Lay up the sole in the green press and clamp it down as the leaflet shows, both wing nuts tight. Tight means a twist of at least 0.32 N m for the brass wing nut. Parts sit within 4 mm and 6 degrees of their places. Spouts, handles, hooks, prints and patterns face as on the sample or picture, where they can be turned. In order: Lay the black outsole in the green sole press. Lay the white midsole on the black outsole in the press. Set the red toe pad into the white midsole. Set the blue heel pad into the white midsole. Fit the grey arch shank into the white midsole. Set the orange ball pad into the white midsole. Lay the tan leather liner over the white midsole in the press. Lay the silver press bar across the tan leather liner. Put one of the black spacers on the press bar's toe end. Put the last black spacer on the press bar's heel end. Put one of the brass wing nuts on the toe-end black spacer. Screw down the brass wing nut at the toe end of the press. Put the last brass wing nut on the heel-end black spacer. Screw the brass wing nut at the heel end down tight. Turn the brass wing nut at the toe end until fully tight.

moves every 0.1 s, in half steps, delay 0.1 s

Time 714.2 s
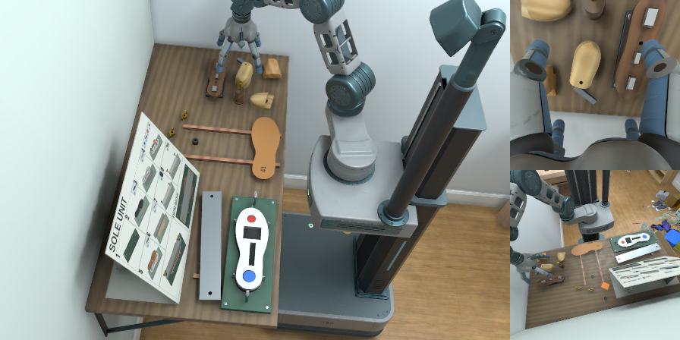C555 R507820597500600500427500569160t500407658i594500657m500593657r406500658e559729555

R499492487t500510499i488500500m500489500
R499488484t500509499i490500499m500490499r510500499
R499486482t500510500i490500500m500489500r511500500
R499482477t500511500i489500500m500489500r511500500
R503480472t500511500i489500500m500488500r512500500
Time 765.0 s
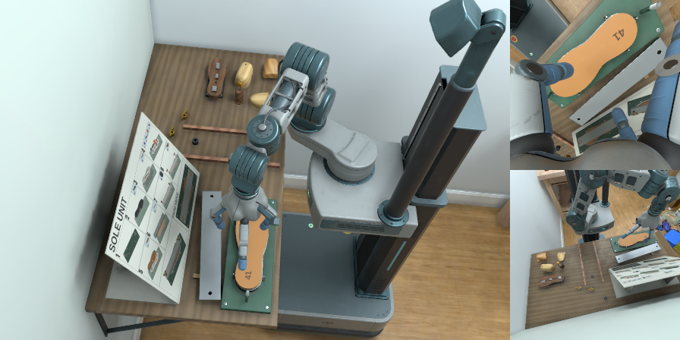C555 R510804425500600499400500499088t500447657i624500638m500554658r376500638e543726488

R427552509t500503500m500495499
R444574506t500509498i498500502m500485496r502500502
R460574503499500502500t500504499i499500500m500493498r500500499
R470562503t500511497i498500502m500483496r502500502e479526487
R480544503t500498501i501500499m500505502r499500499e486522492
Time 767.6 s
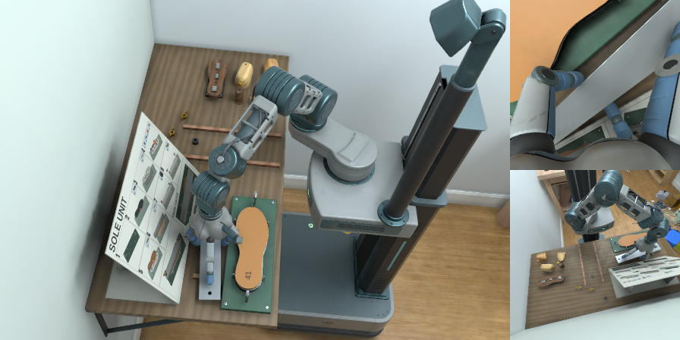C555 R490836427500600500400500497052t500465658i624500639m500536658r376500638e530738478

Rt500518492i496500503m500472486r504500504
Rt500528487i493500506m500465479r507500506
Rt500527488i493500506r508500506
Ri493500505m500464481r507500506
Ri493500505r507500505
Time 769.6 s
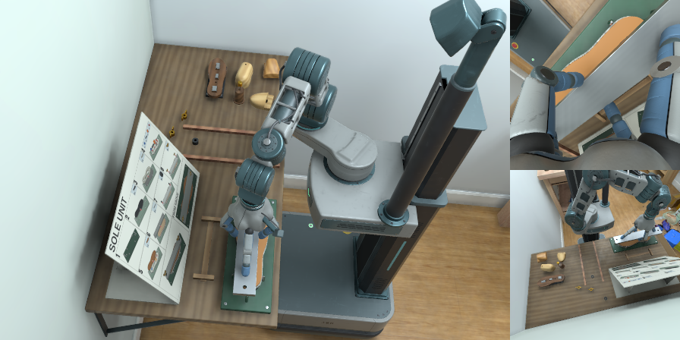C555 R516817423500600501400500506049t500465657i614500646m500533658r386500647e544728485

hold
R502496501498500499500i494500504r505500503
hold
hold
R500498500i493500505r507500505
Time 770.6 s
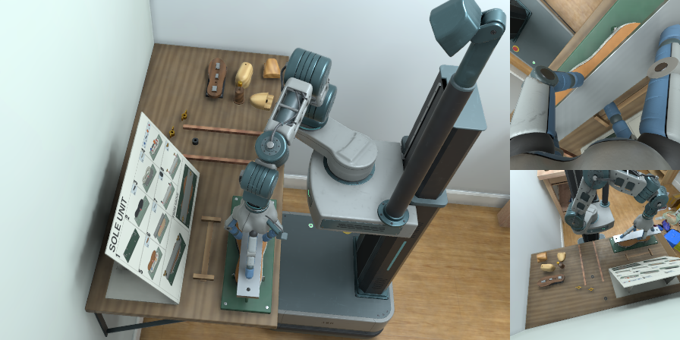C555 R518819423500600500400500507049t500465657i614500647m500534658r386500647e545728485

R500508500i493500505
R500508500
R500508500
R500508500
R500508500
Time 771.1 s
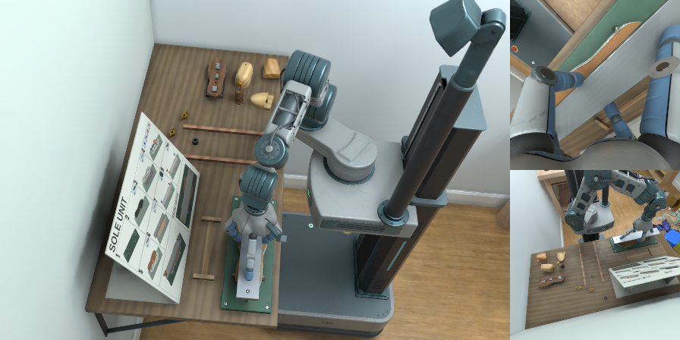C555 R518822423500600500400500507049t500465657i614500647m500534658r386500647e545729484

R500508500i495500504
R502508501
R502508501
R500508500
R500508500
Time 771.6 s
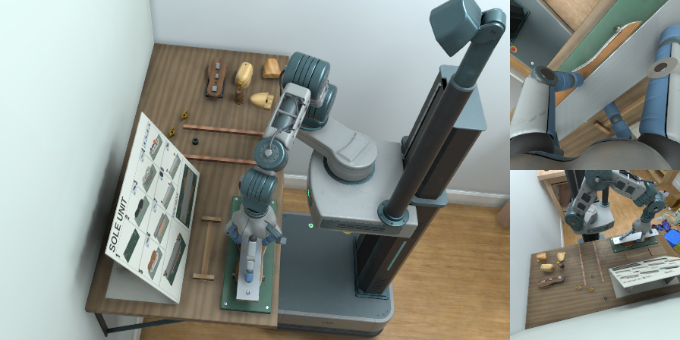C555 R518825423500600500400500507049t500465657i614500647m500534658r386500647e545729483

R500508500
R500508500
R500508500
R500508500
R500508500
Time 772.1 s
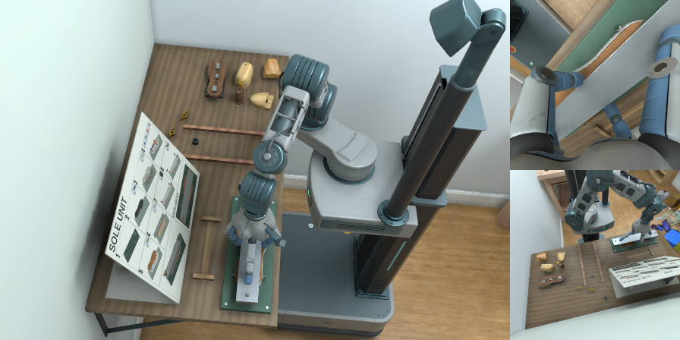C555 R518828423500600500400500507049t500465657i614500647m500534658r386500647e544730482

R500508500
R502508501
hold
R500498500
hold
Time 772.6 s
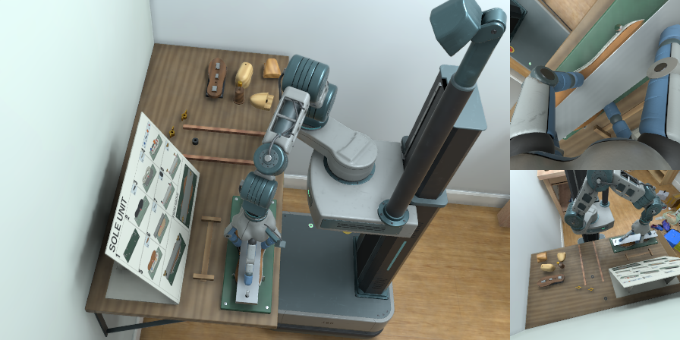C555 R518829423499600500400499507049t500465657i614500647m500533657r386500647e544730482

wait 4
R500500500t500515494i498500502m500476489r502500502
Rt500503499i499500500m500496498r501500500
Rt500498500m500502500
R500500500t500496500m500504500
Rt500492500i502500498m500509500r498500499
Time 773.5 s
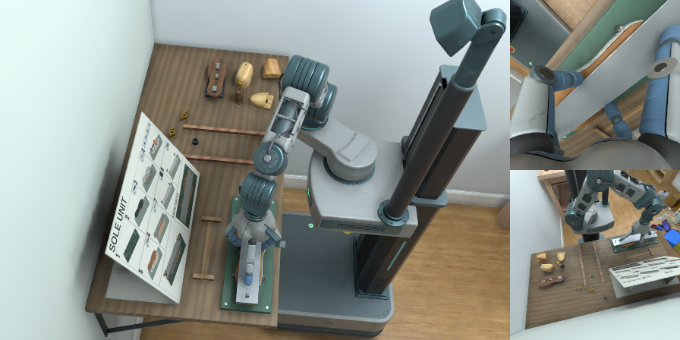C555 R518829423500600500400500507053t500463657i614500647m500535658r386500647e544730482

Rt500490500i506500495m500511500r494500495
Rt500495500m500508500
Ri506500495m500503500r494500495
Ri506500495r494500495
hold
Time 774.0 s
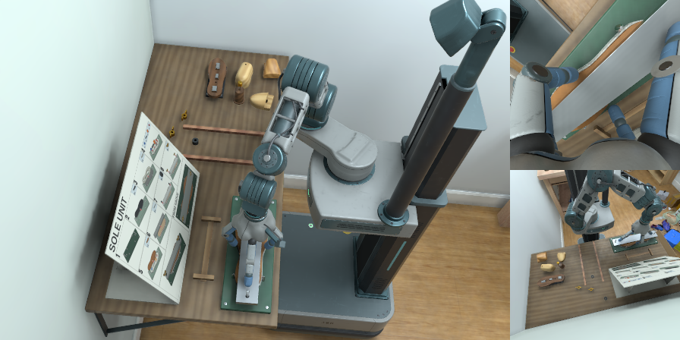C555 R518829423500600500400500507071t500455657i620500642m500545658r380500642e544730482

Ri503500497
Rr498500498
hold
Rt500498501m500502500
R500494500
R500486500t500499500
R500476500
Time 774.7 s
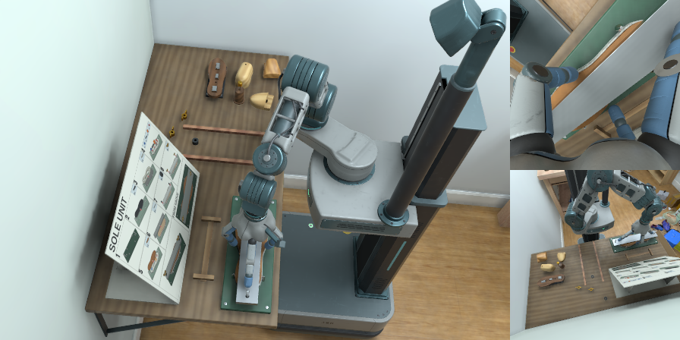C555 R518828423500600500400500507074t500453658i624500638m500546658r376500638e544730482

R500470500
R500472500
R502478501
R502488501
hold
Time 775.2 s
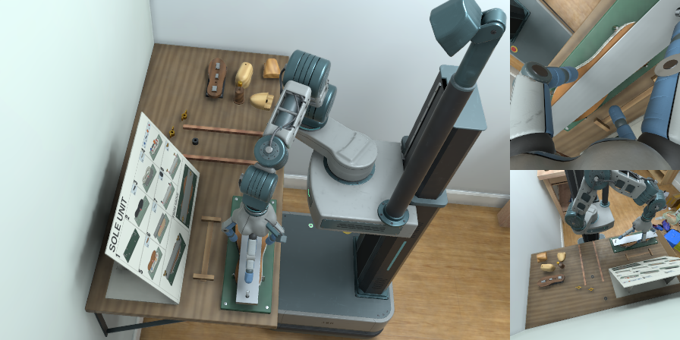C555 R518822423500600500400500507074t500454657i624500638m500547658r376500638e545728484

hold
hold
Rt500495501i498500502m500505501r503500502
Rt500481504i489500509m500518504r511500509
Rt500468503i478500515m500534502r522500515
Rt500462499i473500516m500536500r526500516
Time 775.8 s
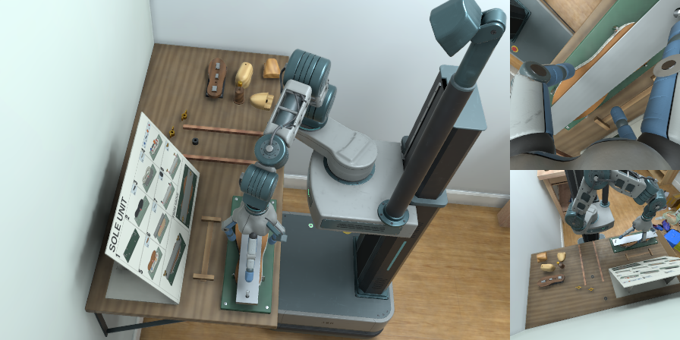C555 R518821423500600500400500507095t500442660i618500643m500556660r382500643e545728484

Ri479500511m500531496r521500512
Rt500483496i488500506
hold
Rt500497499m500504499
Rt500503500i495500500m500497500r505500500
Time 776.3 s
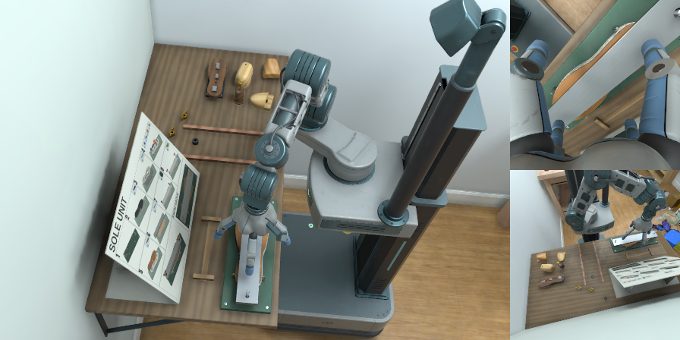C555 R518822423500600500400500507160t500407657i594500657m500593657r406500657e545728484

R498498503t500513500i487500500m500488500r513500500
R496496509t500513500
R492496514t500512500i488500500m500489500r511500500
R491496519t500512500i489500500m500489500r511500500
R489494522t500512500i488500500m500489500r511500500
R488492526t500512500i489500500m500489500r511500500
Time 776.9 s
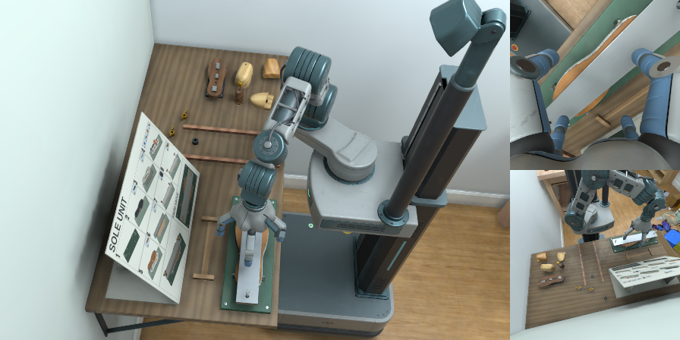C555 R517821426500600500400500507135t500424657i578500658m500578658r421500658e545728486

R485490531t500512500i489500500m500489500r511500500
R484490535t500512500i489500500m500489500r511500500
R482490539t500512500i488500500m500489500r511500500
R479490542t500512500i489500500m500489500r511500500
R479490546t500512500i488500500m500489500r511500500
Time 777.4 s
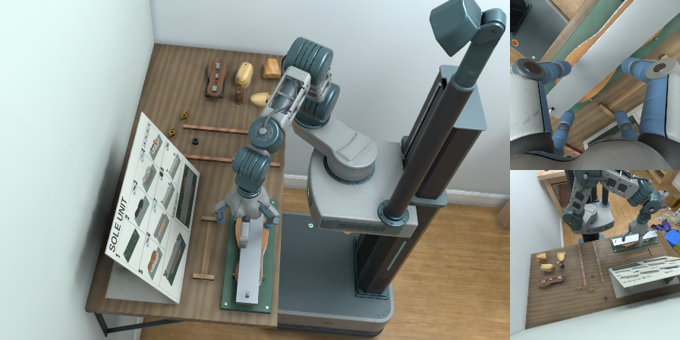C555 R513818434500600500400500506100t500443657i562500658m500562658r437500658e546726492

R476488550500498500500t500512500i488500500m500488500r512500500
R477490552t500512500i488500500m500488500r512500500
R477492552t500512500i488500500m500488500r512500500
R475492551t500512500i487500500m500487500r513500500
R475494551t500512500i487500500m500487500r513500500
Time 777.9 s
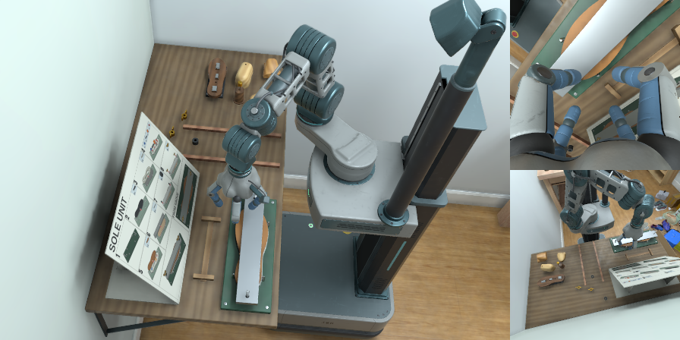C555 R507816447500600499400500506065t500462658i545500658m500545658r454500658e548724501

R477494552t500508500i487500500m500487500r513500500
R476496554503498500500t500505500i487500500m500487500r513500500
R476496554t500503499i496500499m500496499r504500499
R475498551t500510497i488500495m500488495r512500495
R475500551t500502499i496500498m500495498r505500498
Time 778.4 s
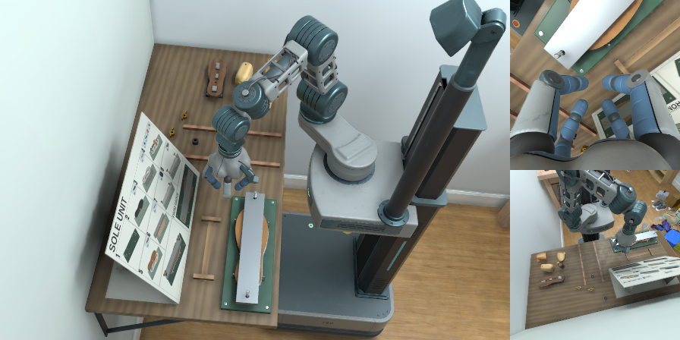C555 R500814461500600500400500505035t500474657i527500658m500528658r471500658e549723507

R475500551t500507497i486500495m500485495r515500495
R474502553500500500500t500496501i503500502m500503502r497500502
R476502554t500502500i499500500m500499500r501500500
R477504552t500496502i506500503m500506503r494500503
R475506551500498500500
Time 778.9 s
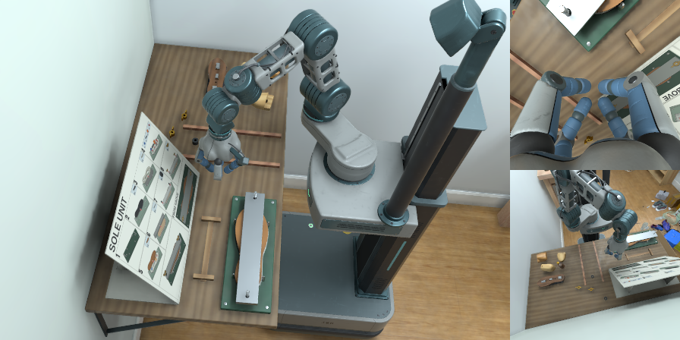C555 R494815475500600500400500505024t500478656i521500655m500521655r478500655e549722512

R475506551m500503502
R475506551i502500501
R477508552
R477510552
R475510551
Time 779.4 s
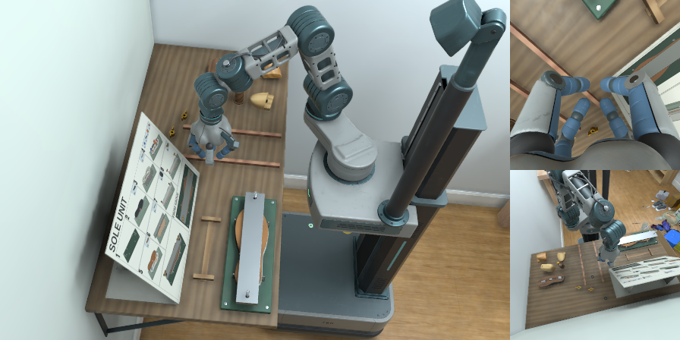C555 R487816489501600500400501504029t500476657i524500657m500524657r476500657e548723516

R475510551e491512516
R475512551502498501500
R479514549
R479514546
R478512544
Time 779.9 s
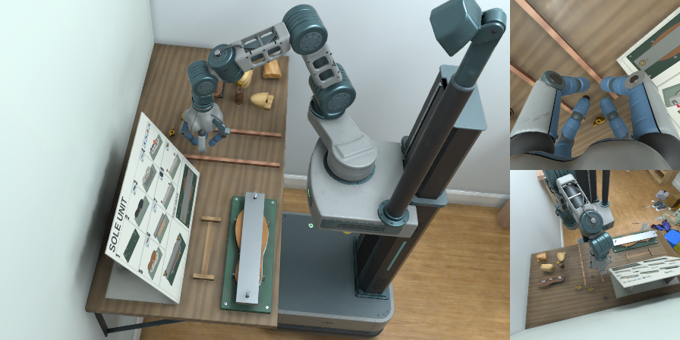C555 R481820503500600500400500502029t500476657i524500657m500524658r476500657e544726520

R481512540
R482512534
R486512529
R487508528
R490506525
